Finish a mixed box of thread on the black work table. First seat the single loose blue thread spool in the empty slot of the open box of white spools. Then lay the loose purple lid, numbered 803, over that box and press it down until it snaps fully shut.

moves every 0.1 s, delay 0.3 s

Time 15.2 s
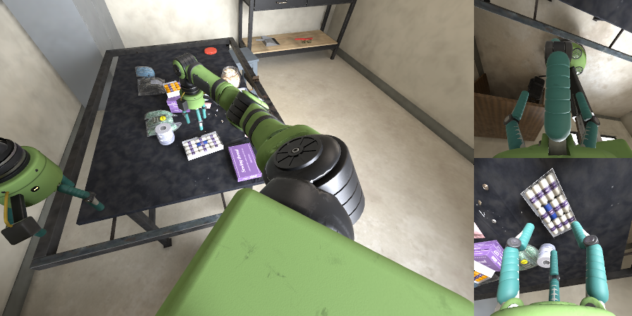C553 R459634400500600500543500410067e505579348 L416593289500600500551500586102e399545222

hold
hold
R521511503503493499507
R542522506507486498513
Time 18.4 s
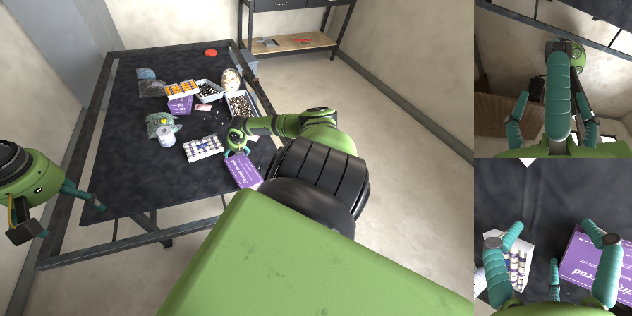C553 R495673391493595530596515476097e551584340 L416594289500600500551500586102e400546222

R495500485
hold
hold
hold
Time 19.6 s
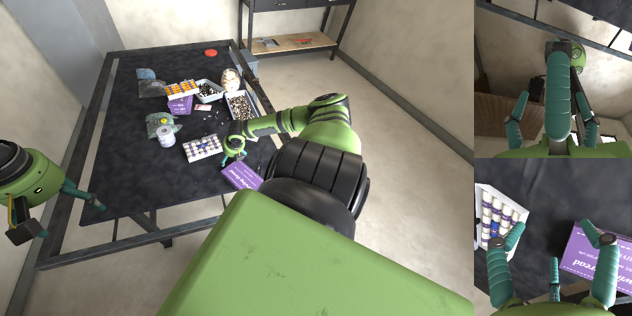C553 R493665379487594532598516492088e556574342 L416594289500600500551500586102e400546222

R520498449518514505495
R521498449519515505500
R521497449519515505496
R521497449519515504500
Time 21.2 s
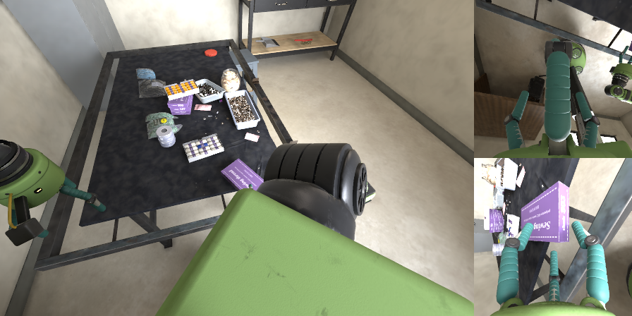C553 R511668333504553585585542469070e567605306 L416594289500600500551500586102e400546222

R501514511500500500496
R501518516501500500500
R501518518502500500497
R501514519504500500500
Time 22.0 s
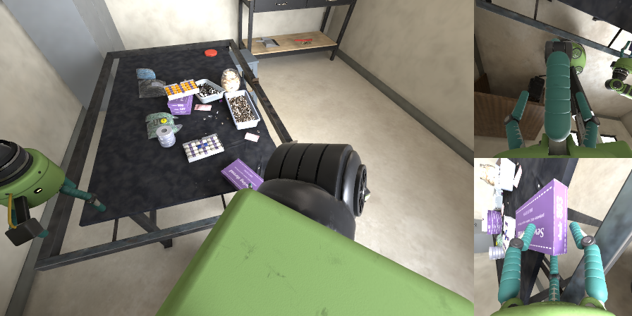C553 R512675340504550587585543471057e564607307 L416594289500600500551500586102e400546222

R500492497513500499490
R500489496515500499500
R500487496515500499490
R499485497514500499500
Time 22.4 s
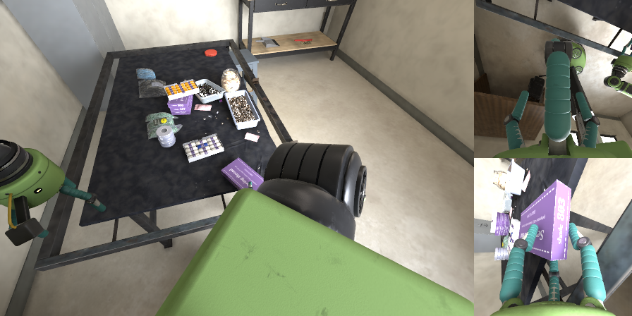C553 R512675342504541591585546475053e563609306 L416594289500600500551500586102e399546222

R500486497512500499500
R500489498508500500500
hold
hold
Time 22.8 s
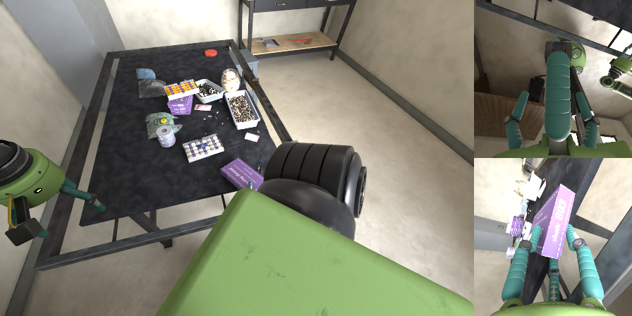C553 R512670341505525597586548483044e561612302 L416594289500600500551500586102e400546222

R500499500500500500490
R500500500500500500491
hold
hold
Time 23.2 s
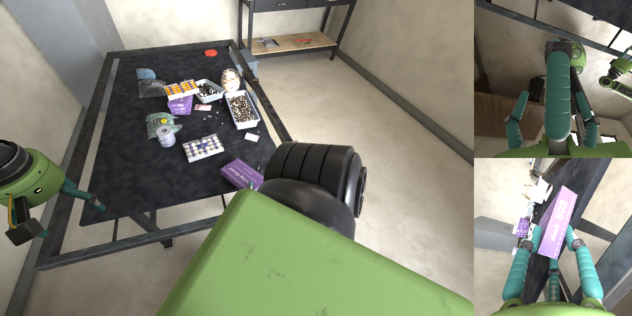C553 R512668341505520598586549486041e560612301 L416594289500600500551500586102e399546222

hold
R500501500499500499492
hold
hold
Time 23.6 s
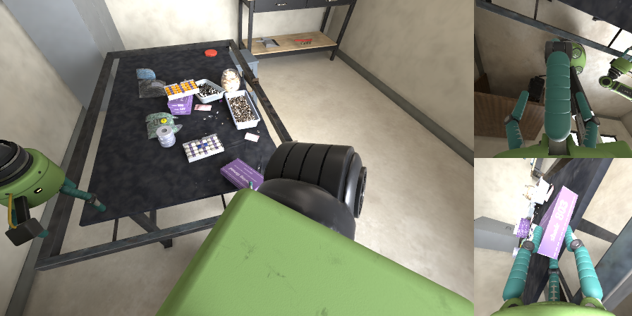C553 R512668341505518598586550486038e560613301 L416594289500600500551500586102e399546222

hold
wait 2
R499482501498496500500e515489502
R497464503498492500500e525479510
R492458514499486500500
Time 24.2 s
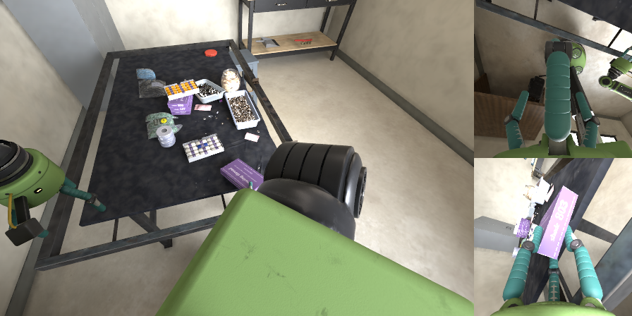C553 R512668341505518598586549487038e560613301 L416594289500600500551500586102e399546222

R486466526500481500500
R480480536501478500500
R477489541500477500500
R476494542500476500500
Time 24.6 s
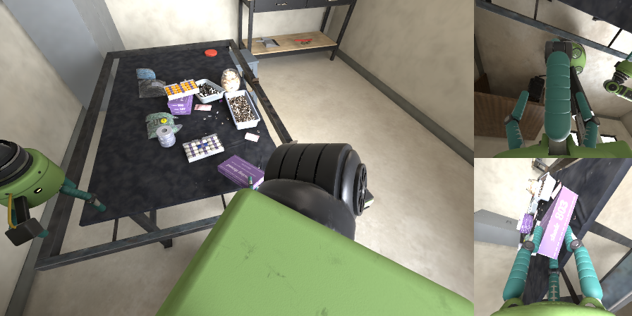C553 R510657344493521598587549496038e567605307 L416594289500600500551500586102e399546222

R476496542500476500500
R477497541500476499500
R477497541499476499500
R478497541499476499500
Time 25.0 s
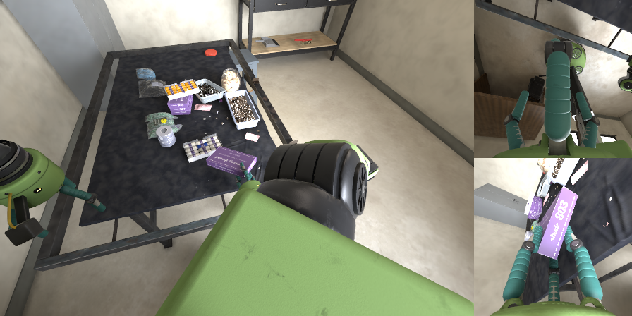C553 R503654355471520593586549517038e569597317 L416594289500600500551500586102e400546222

R477496541499476499500
R477496540499476500504
R477496540499476500500
R478497540499476499500
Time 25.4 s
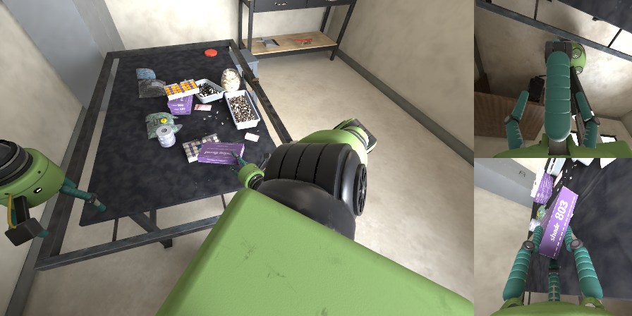C553 R495653371444521580577548542038e566584331 L416594289500600500551500586102e400546222

R478497540499476499500
R479497540499477499500
R480498540499477499500
R482503537499479499500
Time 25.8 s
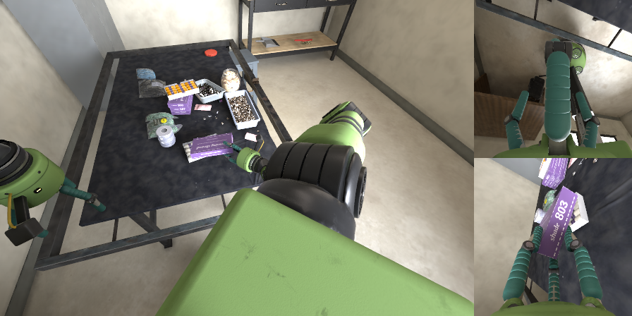C553 R487652384424521562563549561038e562579337 L416594289500600500551500586102e399546222

R484509532499482499500
R489512520499488499500
R494512510
R498508502
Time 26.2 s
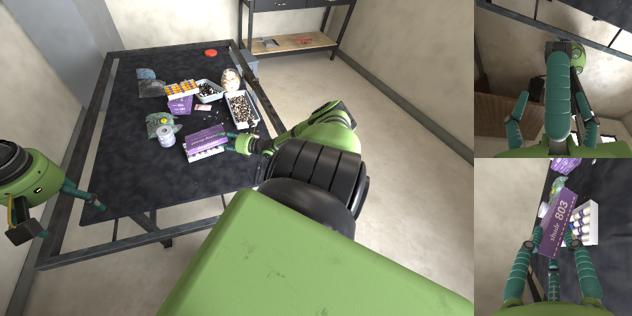C553 R481652395412521543548549573038e557581339 L416594289500600500551500586102e399546222

R500505500500499499500
hold
hold
R500500500500500500500
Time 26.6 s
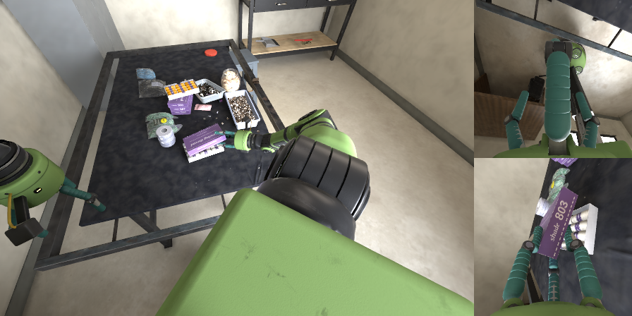C553 R479655399409522536542549576038e550588340 L416594289500600500551500586102e400546222

hold
R500502500
R501508501500500501500
R501512502
R500512501
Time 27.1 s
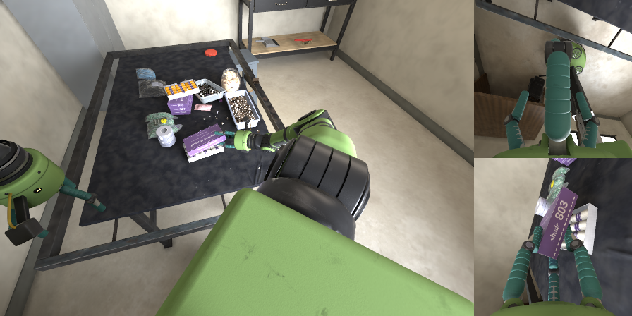C553 R479656399409523536542549576038e549588339 L416594289500600500551500586102e400546222

R499508501500500501515
hold
hold
R500500500
